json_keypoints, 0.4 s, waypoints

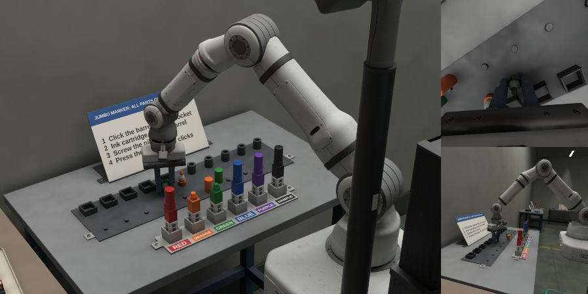R 595 219 22, 0 0 -100, 37 93 0, 23. Base. Camera -820 907 1036, 74 -45 -49, -52 -85 -1
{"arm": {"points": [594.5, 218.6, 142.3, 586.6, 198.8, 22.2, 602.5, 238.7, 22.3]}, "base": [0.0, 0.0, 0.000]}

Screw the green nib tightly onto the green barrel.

{"arm": {"points": [528.6, 198.7, 227.4, 526.3, 180.7, 107.3, 532.0, 217.6, 107.5]}}
